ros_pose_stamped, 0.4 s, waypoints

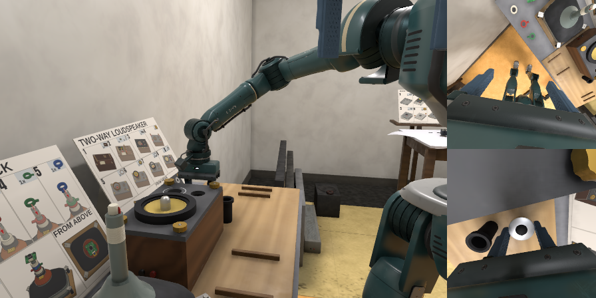R 373 -495 60, 0 1 -100, 80 -61 -1, 51. L 402 113 444, 0 0 -100, 0 -100 0, 110. Base. Camera 630 329 417, -36 -90 -23, -93 38 -1
right_pose: {position: {x: 0.3729, y: -0.4946, z: 0.0597}, orientation: {x: -0.896, y: -0.444, z: -0.004, w: 0.006}}
right_gripper: {position: 0.0509}
left_pose: {position: {x: 0.4016, y: 0.1133, z: 0.4443}, orientation: {x: -1.000, y: -0.001, z: 0.000, w: 0.000}}
left_gripper: {position: 0.1100}
base: {forward: 0.0000, left: 0.0000, turn_left: 0.000}

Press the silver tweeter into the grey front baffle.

right_pose: {position: {x: 0.3921, y: -0.4773, z: 0.1719}, orientation: {x: -0.894, y: -0.447, z: -0.001, w: 0.004}}
right_gripper: {position: 0.0409}
left_pose: {position: {x: 0.4013, y: 0.1135, z: 0.4444}, orientation: {x: -1.000, y: -0.001, z: 0.000, w: 0.000}}
base: {forward: -0.0001, left: 0.0001, turn_left: 0.000}
